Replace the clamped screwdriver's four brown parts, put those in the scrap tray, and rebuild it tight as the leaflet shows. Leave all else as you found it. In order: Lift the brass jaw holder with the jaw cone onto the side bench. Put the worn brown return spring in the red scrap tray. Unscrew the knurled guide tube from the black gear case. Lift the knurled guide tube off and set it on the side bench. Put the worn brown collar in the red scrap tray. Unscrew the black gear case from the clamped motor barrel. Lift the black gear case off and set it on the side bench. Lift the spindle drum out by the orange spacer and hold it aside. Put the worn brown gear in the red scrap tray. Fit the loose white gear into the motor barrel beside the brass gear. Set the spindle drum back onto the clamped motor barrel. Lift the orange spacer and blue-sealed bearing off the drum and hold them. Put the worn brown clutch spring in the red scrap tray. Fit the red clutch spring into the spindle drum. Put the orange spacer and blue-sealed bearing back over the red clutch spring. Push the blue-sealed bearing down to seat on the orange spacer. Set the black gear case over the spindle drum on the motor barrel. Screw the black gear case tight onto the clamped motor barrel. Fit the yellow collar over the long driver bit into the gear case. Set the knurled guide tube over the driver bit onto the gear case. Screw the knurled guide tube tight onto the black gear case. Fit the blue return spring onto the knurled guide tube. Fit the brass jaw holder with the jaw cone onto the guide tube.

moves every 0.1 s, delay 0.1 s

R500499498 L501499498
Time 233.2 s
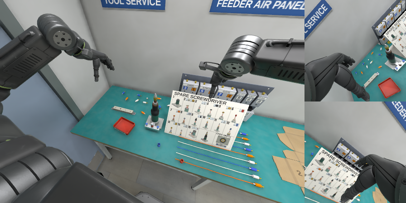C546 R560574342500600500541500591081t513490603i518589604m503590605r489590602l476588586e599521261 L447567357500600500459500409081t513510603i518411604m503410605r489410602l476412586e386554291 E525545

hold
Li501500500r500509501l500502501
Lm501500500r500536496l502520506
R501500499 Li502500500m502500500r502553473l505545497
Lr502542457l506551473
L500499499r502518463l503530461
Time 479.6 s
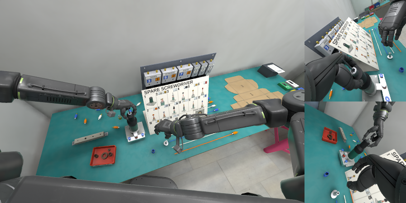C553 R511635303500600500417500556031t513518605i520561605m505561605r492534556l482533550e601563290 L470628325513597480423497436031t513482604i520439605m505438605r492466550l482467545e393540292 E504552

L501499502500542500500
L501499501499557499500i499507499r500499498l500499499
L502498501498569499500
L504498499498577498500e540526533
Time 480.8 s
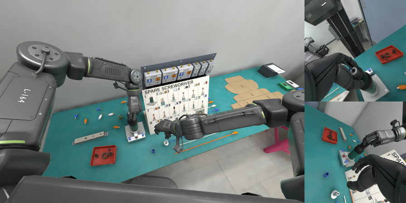C552 R511635303500600500417500556031t513518605i520561605m505561605r492534556l482533550e601563290 L471628325478598501493497600031t513483604i520440605m505440605r492465547l482465543e437540314 E504552

L499498497500581502500
L499498497500579502500e535474494
L499498497500560502500
L500498498500537501500
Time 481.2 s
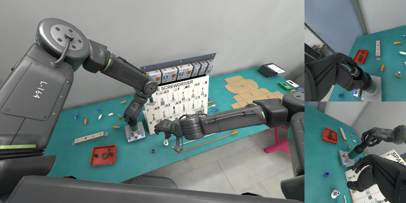C552 R511635303500600500417500556031t513518605i520561605m505561605r492534556l482533550e601563290 L470628326486597518570497571031t512483604i520439605m505439605r492465547l482465543e449532313 E504552

hold
hold
hold
hold
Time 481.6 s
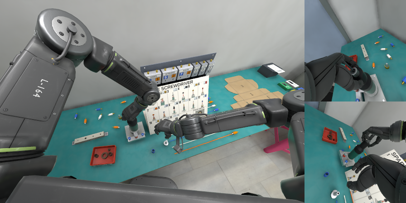C552 R511634303500600500417500556031t513518605i520561605m505561605r492534556l482533550e601563290 L471628326490597520584498554031t511483604i520439605m505439605r492465547l482465543e450530312 E504552

L501498498500497501500t499490498i499506499m500506498r499499500
L501498498500493501500t500496500i500502500m500502500r500499500
L502498498500488501500t500501500i500499500m500499500r500501500
L502499499500481500500t500501500i500499500m500499500r500501500
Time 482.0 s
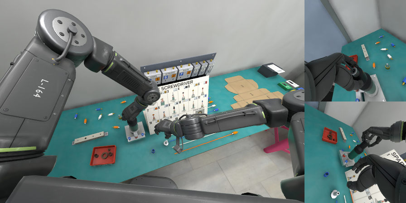C553 R511634303500600500417500556031t513518605i520561605m505561605r492534556l482533550e601563290 L471628325488597520581498558033t511483604i521438605m505437606r492464547l482465543e450531313 E504552

L502499499500464500500t500502500i500498500m500499500e491511503
L501499500500445500500t500503500i500498500m500499500
L501499501500430500500t500505500i499495500m500496500r500500501l500500501e475519504
L501500502500423500500t501505500i499495500m500495500l500501503
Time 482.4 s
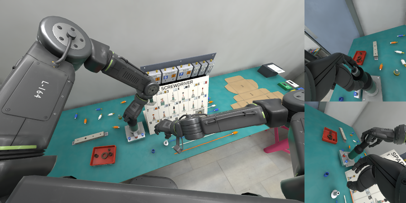C552 R511635303500600500417500556031t513518605i520561605m505561605r492534556l482533550e601563290 L471628325482597514553498585038t511486604i521436605m505435606r492465547l482465543e448534314 E504552

L500500503500420500500r500501505l501503503e452524500
L499499503499419500500i500499500r500501504l500501503e438528495
L497499502499419500500e424533487
L496499502499419500500r500500502l500500502e416536477
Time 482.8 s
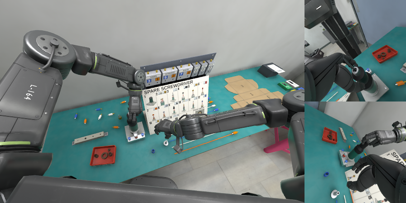C553 R511635303500600500417500556031t513518605i520561605m505561605r492534556l482533550e601563290 L471628326477597496471497596046t512490604i520431605m505431606r492466551l482467546e434540314 E504552

L495499502499418500500e414536468
L495499502500418499500r500500502
L495499501500418499500r500500502l500500501
L496498500500419499500l500500501e441498457
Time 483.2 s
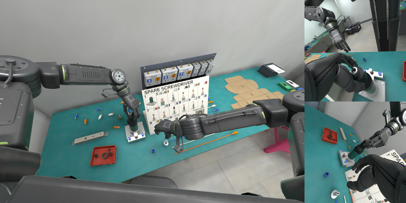C553 R511635303500600500417500556031t513518605i520561605m505561605r492534556l482533550e601563290 L471628326490597479404497529046t512490604i520431605m505431606r492466554l482467548e404551302 E504552

L497498499500426499500r500500502l501500501e454493462
L499498499501433498500l501500501
L500497498501444498500l500500501e487473485
L502497496501454497500l500500501e492478490
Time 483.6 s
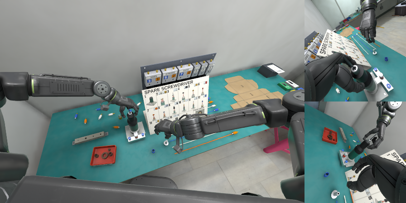C552 R512635303500600500417500556031t513518605i520561605m505561605r492534556l482533550e601563291 L470629327506597479411496455046t512490604i520431605m505431606r492466556l482467549e393546293 E504552

L503496495500461497500e486502486
Re501500500 L503498494499461498500e480531480
Re501500500 L500499496500450499500e479549477
L498499499501437500500
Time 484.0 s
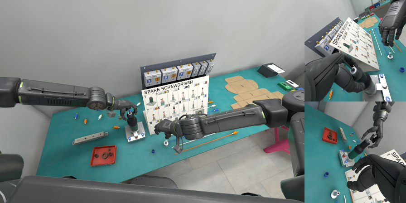C552 R511635303500600500417500556031t513518605i520561605m505561605r492534556l482533550e601563290 L471628325516597482438495422046t512490604i520431605m505431606r492466556l482467550e388551287 E504552

L497497501503425500500e504542502
L499496502504422499500
L502496500504430499500e535517535
L505497498503442499500e554476553
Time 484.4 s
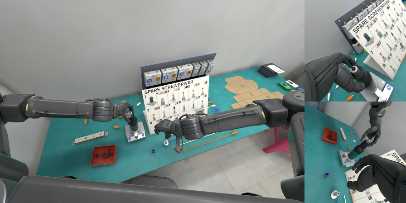C552 R511635303500600500417500556031t513518605i520561605m505561605r492534556l482533550e601563291 L470628326523597499511496401046t512490604i520431605m505431606r492466556l482467550e391562290 E504552

Re500500500 L504498497502451500500e575436562
L499498499502460502500e580424554
L494497502502472503500m500501499e560442533
L493497502e535467515
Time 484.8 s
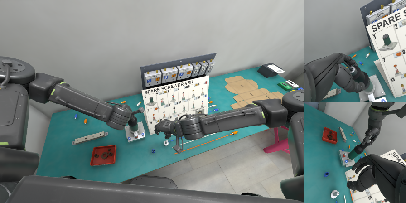C553 R511635303500600500417500556031t513518605i520561605m505561605r492534556l482533550e601563290 L471628325523597511554497416046t512490604i520431605m505431606r492466556l482467550e411545306 E504552

Le516484506
hold
hold
hold
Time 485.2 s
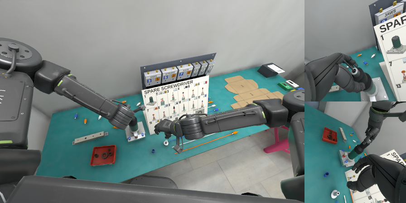C552 R511635303500600500417500556031t513518605i520561605m505561605r492534556l482533550e601563290 L470628326520597513559498419046t512490604i520431605m505432605r492466556l482467550e415541308 E504552

Lt500495500i500504500m500504500
L500500499500502500500i500505500
L500500499500505500500t500495500i500505500m500505500
L499499499500508500500t500496500i500505500m500504500
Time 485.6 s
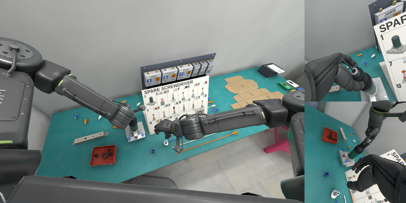C552 R511635303500600500417500556031t513518605i520561605m505561605r492534556l482533550e601563290 L470628326520597512558498418037t512486604i520436605m505436605r492466556l482467550e415541308 E504552

L499499499500513500500t500496500i500505500m500504500
L499499499500520500500t500501500i500505500m500504500e479501489
L500500500500537500500t500499500i500501500m500499500e454512475
L500500501499556500500t500494499i499503499m500501500r500500499e433524457
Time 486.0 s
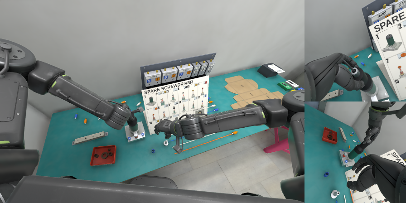C552 R511635303500600500417500556031t513518605i520561605m505561605r492534556l482533550e601563290 L470628325522597507540498408034t513486605i520439606m505439605r492466556l482467550e409542304 E504552

L499500501500570500500t500488498i499506499m500504499r500500497l500500498e427527446
L498500502501576500500t501487497i499508498m500507498l501500498e441520450
L499499501501574499500t501488498r500500497l501500498e466507467
L501499501501569497500t499488498i499510498m500507498l501500498e493485491
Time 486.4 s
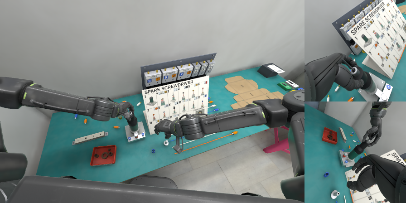C552 R512634303500600500417500556031t513518605i520561605m505561605r492534556l482533550e601563290 L470628325518598488466495406031t515482604i520438605m505438605r492466553l483467548e391548290 E504552

L502498501501556496500t498490498r500500498e513468509
L502497503502542496500i499512498m500509498r500500498l500500498e521469516
L501498504503532498500t501491498m500510498r500500498l500500498
L501498503502528499500
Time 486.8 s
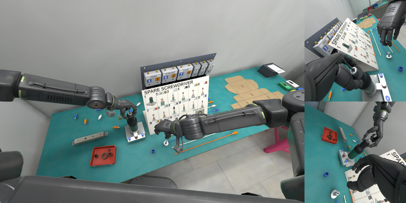C553 R511635303500600500417500556031t513518605i520561605m505561605r492534556l482533550e601563290 L470628325512597480422497438031t513483604i520439605m505439605r492466550l483467545e393540292 E504552

L501499501501536500500t500488498i499509499m500507499r500500498l500499498e496538501
L501499500499551500500
L502499499498565499500
L503498498498575498500t497488497r499499499l500499499e535531530
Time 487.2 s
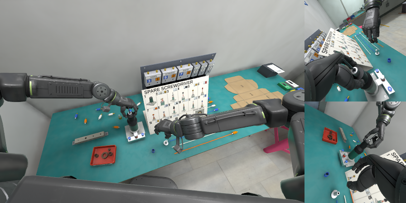C552 R511635303500600500417500556031t513518605i520561605m505561605r492534556l482533550e601563291 L470629327500597478402495480031t516482604i520438606m506439605r492466548l482466544e394552295 E504552

L504498497497580498500e549519537
L504498497498581498500e561508541
L504498496498582499500e571491541
Re500499500 L504499496498582500500t497489498i499510498r500499499e579474537
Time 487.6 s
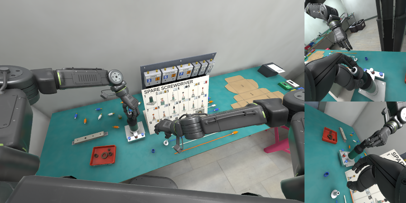C552 R511634303500600500417500556031t513518605i520561605m505561605r492534556l482533550e601563290 L471628326484597484420497561031t514482604i520438606m506439605r491466548l482465543e410555306 E504552

L503499495499582501500e589456531
L502498496499581501500e590450521
L500498496500581502500e584453511
L499498497500581502500e570463503
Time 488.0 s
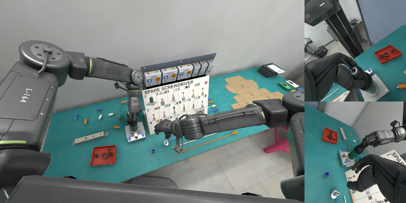C552 R511635303500600500417500556031t513518605i520561605m505561605r492534556l482533550e601563290 L471628325478597502495497600031t513484604i521440606m506440605r491465547l482465543e435542314 E504552

L499498497500581502500e554470498
L498498497500581502500
L499498498499568502500e528480495
L499499498499545502500
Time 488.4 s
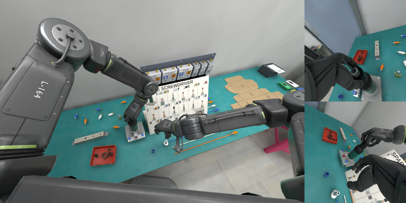C552 R511635303500600500417500556031t513518605i520561605m505561605r492534556l482533550e601563290 L470628325484597517565497576031t512483604i520440606m506440605r491465547l482465543e446534314 E504552

hold
L501498499500509501500
hold
hold
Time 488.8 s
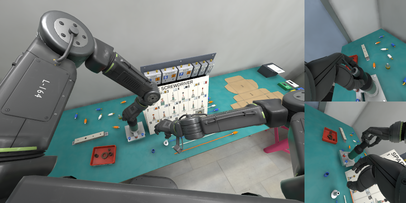C552 R511635303500600500417500556031t513518605i520561605m505561605r492534556l482533550e601563290 L471628325489597520584499554031t514483605i520439606m505440605r491465547l482465543e450531313 E504552

hold
L500499499500500500500
hold
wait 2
L500499499500500500500
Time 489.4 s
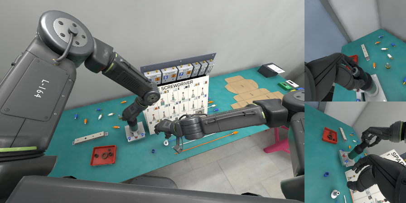C552 R511635303500600500417500556031t513518605i520561605m505561605r492534556l482533550e601563290 L471628325489597519584498555031t514483605i520439606m505440605r492464547l482465543e450531313 E504552

Lt495488497m500506498r500499500
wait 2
L500499499501498500500t497491498i500506498m500504498
L501499500501495501500t499498500i500502500m500501500
L501499500501490501500t500501500i500499500m500499500
L501499500501483501500t500501500i500499500m500499500
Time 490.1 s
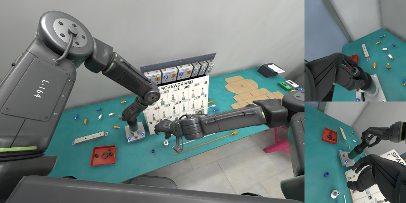C552 R511635303500600500417500556031t513518605i520561605m505561605r492534556l482533550e601563290 L471628325488597520581499559033t514484605i520438606m505438605r492464547l482465543e450532313 E504552

L501499500501464500500t500502500i500499500m500499500e492511503
L501499500500445500500t500503500i500498500m500498500
L502499501500430500500t500506500i500493500m500494500r500501501l500500501e475520504
L501499502500423500500t499505500m500494500r500502503l500501503
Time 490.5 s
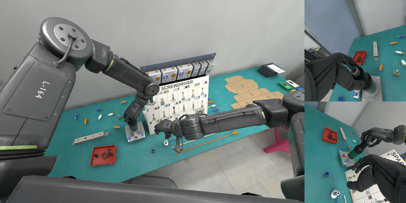C552 R511635303500600500417500556031t513518605i520561605m505561605r492534556l482533550e601563290 L471628325479597512544498590040t514487605i520434606m505435606r492464547l482465543e446536314 E504552

L500500503500420500500t499503500i500497500r500501505e452524500
L499500503500419500500t499501500m500499500r500501505l500501504e436527494
L497500502500419499500r500501503e424531487
L496500502500419499500r500501502l500500502e415537477
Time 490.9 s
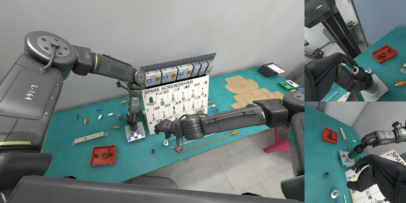C553 R511635303500600500417500556031t513518605i520561605m505561605r492534556l482533550e601563290 L471628326477597493461497592047t513490605i520431606m505431606r492466553l482467548e429543313 E504552

L495499502500419499500r500500502l500500501e414535468
L495499502500418499500l500500501e421525461
L495498502500418499500e432509458
L496498501500419499500r500500501l501500501e441498457
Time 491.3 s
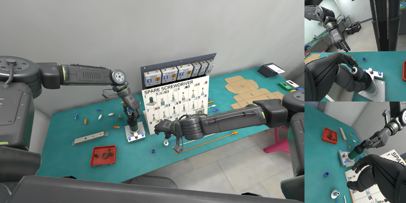C553 R511635303500600500417500556031t513518605i520561605m505561605r492534556l482533550e601563290 L471629326487597480408496539047t513490605i520431606m505431606r492466555l481467549e409551305 E504552

L497498499500426498500e454493462
L498498498501433498500
L499497497501444498500e486474484
L501497496500454497500e491481489
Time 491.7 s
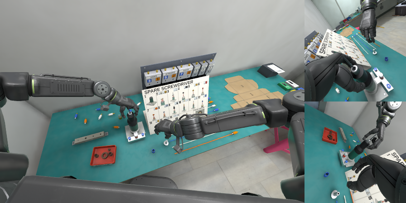C552 R512634303500600500417500556031t513518605i520561605m505561605r492534556l482533550e601563290 L470629327506597478411495455047t513490605i520431606m505431606r492466556l482467549e393546293 E504552

L503497495500461497500e486505486
L503498494500461498500e479532480
Re501500500 L501499496500450499500e480548477
L498499499502437500500e489550485
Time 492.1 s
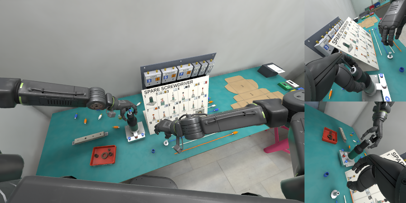C552 R511634303500600500417500556031t513518605i520561605m505561605r492534556l482533550e601563290 L470629325515597481433496426047t513490605i520431606m505431606r492466556l482467549e389547289 E504552

L497497501503425500500
L498496502504422500500e522532521
L501495500504431499500e535517534
L505497498503443498500e555475553
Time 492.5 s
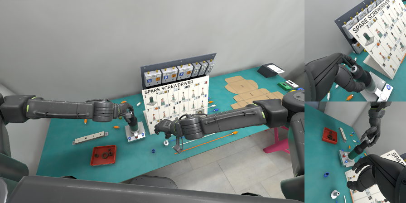C552 R511635303500600500417500556031t513518605i520561605m505561605r492534556l482533550e601563291 L470629325523597499511496401047t513490605i520431606m505431606r492466556l482467549e391563290 E504552

Re501499500 L504498497502452500500e574438561
L500498499502459501500e580425555
L495497502502471503500e562441535
Le538465517
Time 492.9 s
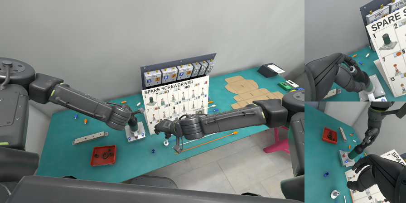C553 R511635303500600500417500556031t513518605i520561605m505561605r492534556l482533550e601563290 L471629325523597511554496416047t513490605i520431606m505431606r492466556l482467549e411546306 E504552

hold
hold
hold
L499500499
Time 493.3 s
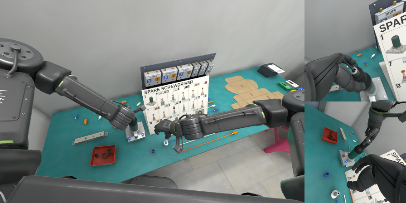C552 R511635303500600500417500556031t513518605i520561605m505561605r492534556l482533550e601563290 L470628325520597513559498419047t513490605i520431606m505431606r492466556l482467549e416542308 E504552

L499500499t499496500i500504500m500504500
L499500499500502501500t499495500i500505500m500505500
L499500499500504500500t500495500i500505500m500506500
L499499499500507500500t500496500i500507500m500506500
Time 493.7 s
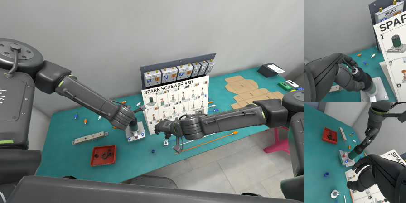C552 R511635303500600500417500556031t513518605i520561605m505561605r492534556l482533550e601563290 L470628325520597512558498419039t512487605i520435606m505435606r492466556l482467549e415542308 E504552

L499499499500509500500t500496500i500508500m500506500
L500499499500513500500t500496500i500508500m500506500
L500500499500521500500i499505499m500502499e476504488
L500500500499540500500t501479494i498513496m500509496r500500498l500500499e451513472
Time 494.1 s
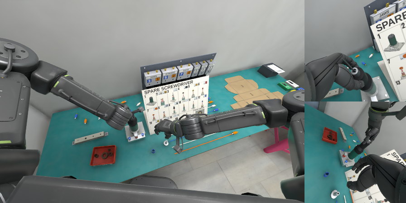C552 R511635303500600500417500556031t513518605i520561605m505561605r492534556l482533550e601563290 L470628325521597509547498412032t513485605i521440607m505440606r492466556l482467549e412541306 E504552

L500500500499558500500t503463485i497521492m500517492l500500498e432524455
L500499501500572500500t503458479i497525490m500521490r500500497e429526446
L500499501501577499500t501459480m500520491l501500498e445518452
L502499500501574498500t498460480r500500498l501500498e470501471
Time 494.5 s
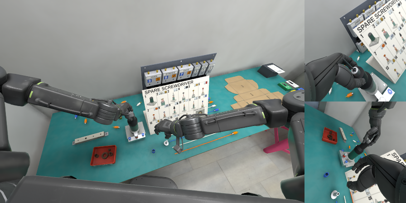C552 R512635303500600500417500556031t513518605i520561605m505561605r492534556l482533550e602563290 L470629326521597492483495402028t521481604i520440605m504442604r492467553l482467547e393548292 E504552

L504498499501566497500t494460480m500519492r500500498e498482495
L502499498500500500500t488461481i498527491m502518494r500500498l500500498e501500501
Lt483463481i499528490m503516494r500500498
Lt490462481i499526491r500500498l500500498
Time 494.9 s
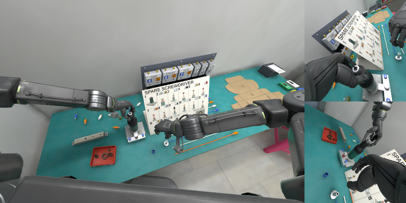C553 R512635302500600500417500556031t513518605i520561605m505561605r492534556l482533550e602563289 L469629325515598484450494414026t528480604i519439605m504444604r492467550l482467545e390546288 E504552

hold
Lm500518491r500499498l500499499
L501500500500500500500
L500500500
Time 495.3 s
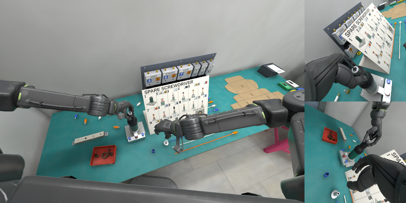C552 R511634303500600500417500556031t513518605i520561605m505561605r492534556l482533550e601563290 L470629326518598489464496407027t525480604i517439605m502443604r492466548l482466544e390548289 E504552

hold
hold
Lt495461480i501525492r499499499l500499499
L500500499500500500500
hold
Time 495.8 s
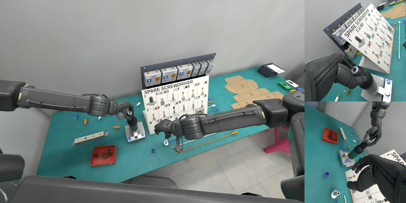C552 R511635303500600500417500556031t513518605i520561605m505561605r492534556l482533550e601563291 L469629326518598489463497407026t525480604i517439605m502444604r492466548l482465543e390548290 E504552

hold
hold
L501499498498497500500t497473490i499517495m502511495r500499500
L502499498498494500500t499493499i500504499m501503499r500499500e500505501
